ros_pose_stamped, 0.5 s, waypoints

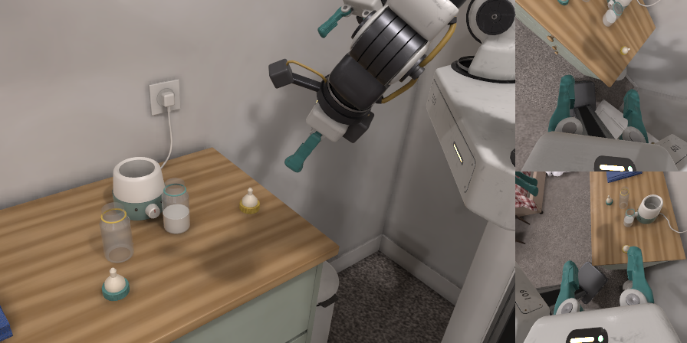R 333 -217 1294, 46 58 -67, 79 -61 2, 72. L 372 122 1232, 38 -38 -84, -29 -91 29, 72. Camera 368 695 1531, 11 -84 -53, -99 -15 4
right_pose: {position: {x: 0.3331, y: -0.2173, z: 1.2940}, orientation: {x: -0.818, y: -0.409, z: -0.367, w: 0.171}}
right_gripper: {position: 0.0720}
left_pose: {position: {x: 0.3723, y: 0.1218, z: 1.2321}, orientation: {x: 0.953, y: -0.111, z: 0.222, w: 0.176}}
left_gripper: {position: 0.0720}

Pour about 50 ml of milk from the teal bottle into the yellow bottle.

right_pose: {position: {x: 0.3327, y: -0.2172, z: 1.2771}, orientation: {x: -0.818, y: -0.409, z: -0.367, w: 0.171}}
left_pose: {position: {x: 0.3720, y: 0.1219, z: 1.2145}, orientation: {x: 0.953, y: -0.111, z: 0.222, w: 0.176}}
